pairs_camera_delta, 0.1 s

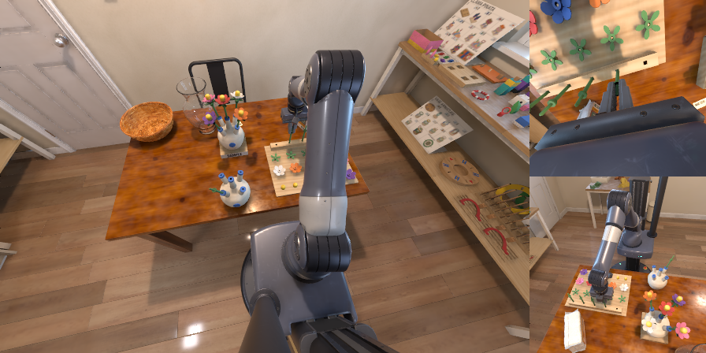R 129 -220 846, 0 50 87, -98 16 -9, 8. Base. Head -8 60. Camera 745, 0 -50 -86

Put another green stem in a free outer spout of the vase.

position x=+0 y=+0 z=+0 rotation rx=+0.1 ry=+0.0 rz=+0.0 grip=-8
